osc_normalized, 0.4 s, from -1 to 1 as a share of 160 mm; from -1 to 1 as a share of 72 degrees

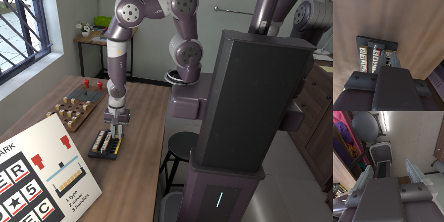R 306 -167 279, 0 0 -100, 0 -100 0, 94. L -1 424 34, 0 1 -100, 1 -100 -1, 16. Base. Camera -739 223 661, 84 1 -54, 8 -99 10

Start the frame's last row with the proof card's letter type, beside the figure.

[0.000, 0.000, 0.000, 0.000, 0.000, 0.000, -1.00, 0.004, -0.001, -0.001, 0.000, 0.000, -0.007, 0.33, 0.000, 0.000, 0.000]
